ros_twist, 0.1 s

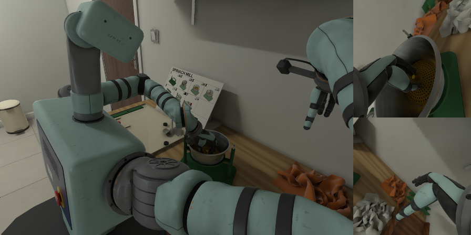R 442 -347 397, 0 0 -100, 100 0 0, 81, tips 13 -10 103, 18 89 104, 3 89 105. L 448 -38 103, 5 1 -100, -90 43 -4, 26, tips 12 -20 104, 18 -59 105, 3 -59 105. Base. Camera -69 -441 629, 57 65 -50, 75 -66 0

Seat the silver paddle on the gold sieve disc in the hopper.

right_twist: {linear: {x: 0.000, y: 0.000, z: 0.000}, angular: {x: 0.00, y: 0.00, z: 0.00}}
right_gripper: {position: 0.081}
right_thumb: {thumb_x: 0.000, thumb_y: 0.000, thumb_z: 0.000}
right_index: {index_x: 0.000, index_y: 0.000, index_z: 0.000}
right_middle: {middle_x: 0.000, middle_y: 0.000, middle_z: 0.000}
left_twist: {linear: {x: 0.001, y: 0.019, z: 0.132}, angular: {x: 0.00, y: 0.00, z: 0.00}}
left_gripper: {position: 0.027}
left_thumb: {thumb_x: 0.000, thumb_y: 0.000, thumb_z: 0.000}
left_index: {index_x: 0.000, index_y: 0.000, index_z: 0.000}
left_middle: {middle_x: 0.000, middle_y: 0.000, middle_z: 0.000}
cmd_vel: {linear: {x: 0.000, y: 0.000}, angular: {z: 0.00}}
